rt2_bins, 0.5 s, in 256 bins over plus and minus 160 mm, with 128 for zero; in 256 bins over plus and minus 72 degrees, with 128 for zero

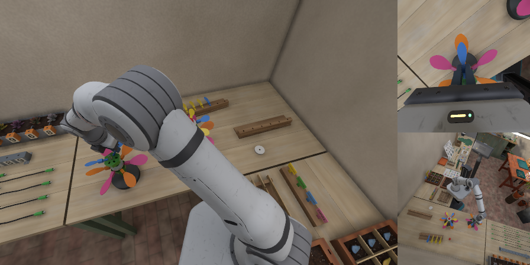R 290 570 192, 19 -1 -98, -5 -100 0, 8. Base. Head 11 53. Camera -4 165 801, 59 12 -80, 20 -98 0

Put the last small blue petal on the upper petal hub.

0 128 128 128 128 128 128 209 128 128 128 128 128
